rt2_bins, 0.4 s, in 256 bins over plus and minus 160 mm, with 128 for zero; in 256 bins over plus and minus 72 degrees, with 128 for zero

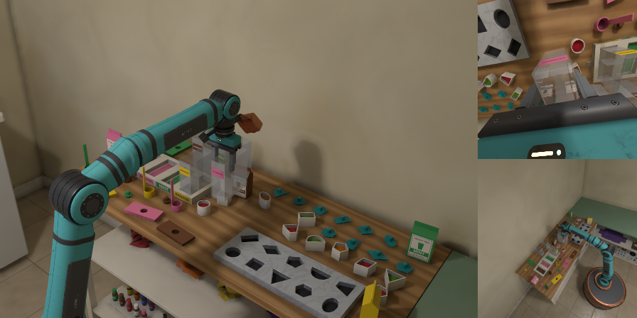R 722 214 227, 0 0 -100, -41 91 0, 58. Base. Camera 2 -1083 1103, 45 74 -50, 86 -51 2

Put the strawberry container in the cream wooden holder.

0 112 185 171 128 128 127 132 128 128 128
